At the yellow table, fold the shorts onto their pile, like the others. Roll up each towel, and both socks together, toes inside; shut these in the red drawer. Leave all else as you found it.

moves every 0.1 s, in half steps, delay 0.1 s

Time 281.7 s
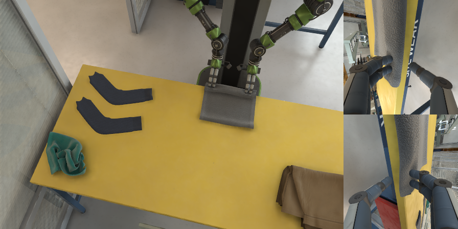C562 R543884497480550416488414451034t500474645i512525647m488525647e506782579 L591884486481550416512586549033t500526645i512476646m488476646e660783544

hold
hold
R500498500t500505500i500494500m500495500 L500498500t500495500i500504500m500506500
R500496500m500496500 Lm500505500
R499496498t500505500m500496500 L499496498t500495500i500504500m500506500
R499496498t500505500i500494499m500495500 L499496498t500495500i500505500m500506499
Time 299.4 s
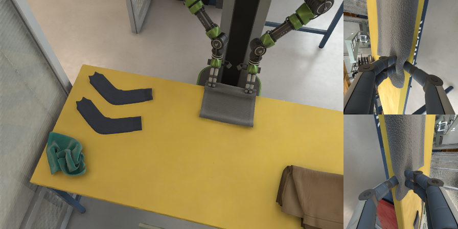C562 R543882496481550416489413451009t500488646i512515648m488514648e506782580 L591882485480550415511587548009t500512646i512486648m488485648e661782544

Rt500501499 L502498499i500503498m500508499
Rt500507497i500492497m500494497 Lt500493497i500507497m500506497
Rt500514494i500487495m500490495 Lt500486494i500511495m500510495
Rt500519491i500483493m500485493 L500500500t500480491i500516493m500514493
Rt500519491i500482493
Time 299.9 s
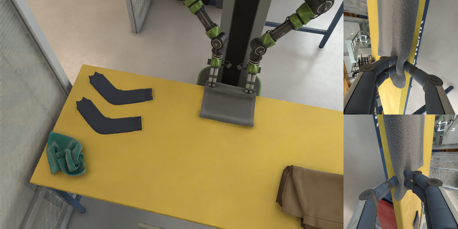C562 R543881496481550416489413451007t500489646i512514648m488513648e506782581 L591881485480550415511587548007t500511646i512487648m488487647e662782545

hold
Ri500483493
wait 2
R500498500505500497500 L500498500506500499500
R499492498511500495500 L499492498512500497500
R500486496520502494500 L500486496522500493500
R497482492529502494500 L500482493528500492500
R498478489535500492500 L498478489534500490500
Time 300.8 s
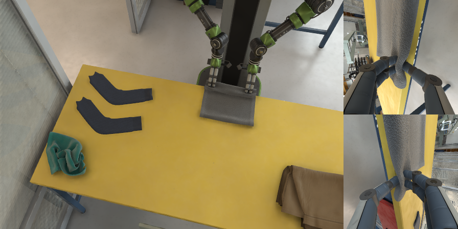C562 R543881496481555418488416447005t500490646i512513648m488512648e507782583 L591881485481555418512584553005t500510645i512488647m488487647e662782547

R497478488537500491500 L497478488537500491500
R498478485538500488500 L496478486540500492500
R497478483539500490500 L495480484540500492500
R496480482539500490500 L494480480539500490500
R496480479539500490500 L493480478539500490500
